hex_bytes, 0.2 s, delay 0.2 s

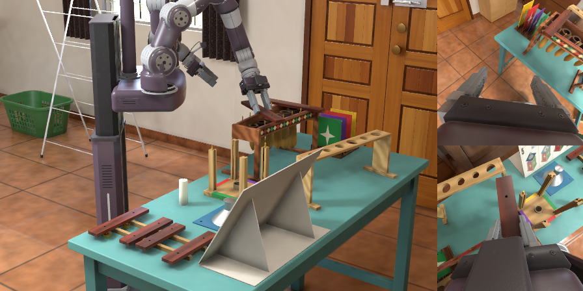R 158 659 2333, 28 76 -58, -89 -2 -46, 39. L -22 667 2814, 75 65 -6, -5 -4 -100, 94. Base. Camera 926, 0 32 95, 100 0 0

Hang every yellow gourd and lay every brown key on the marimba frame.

7105E57368BE83870DAD68007FC802800800800000800800800
